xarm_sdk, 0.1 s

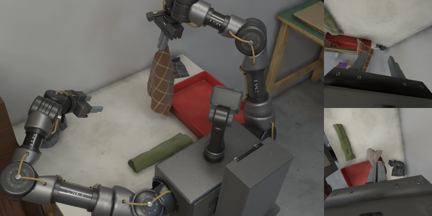R 486 -122 352, 18 17 -97, 98 -5 17, 2. L 531 160 175, 16 -81 -56, 99 13 10, 59. Base. Camera -474 658 1212, 56 -46 -69, -61 -79 3
right.set_servo_cartesian([486.2, -121.8, 351.5, 170.0, -10.0, 89.0])
right.set_gripper_position(17)
left.set_servo_cartesian([531.3, 160.2, 175.5, 169.9, 55.1, 89.2])
left.set_gripper_position(459)
base.move(0.0, 0.0, 0.0)

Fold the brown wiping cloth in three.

right.set_servo_cartesian([485.1, -121.1, 351.9, 169.6, -10.1, 91.3])
right.set_gripper_position(4)
left.set_servo_cartesian([528.3, 157.0, 175.2, 170.3, 55.5, 89.0])
base.move(0.1, 0.0, 0.0)
